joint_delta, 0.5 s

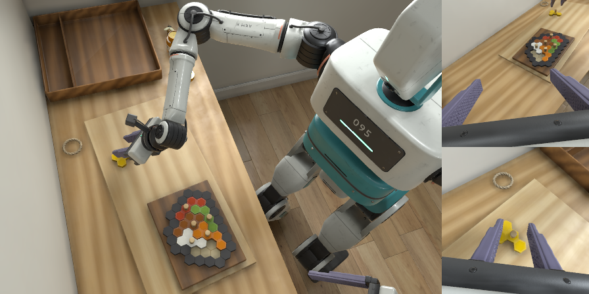R joints 87 53 -106 99 -132 89 117, 534 -431 72, 29 -58 -76, -89 -45 0, 46. L joints 18 51 6 126 -91 81 -21, 449 208 239, 45 -66 -60, -84 -54 -4, 128. Torso joints 315. Base. Camera 714 142 1083, -36 -35 -87, -79 60 8

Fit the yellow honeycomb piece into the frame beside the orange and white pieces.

R481492496490487487512484 B500500500
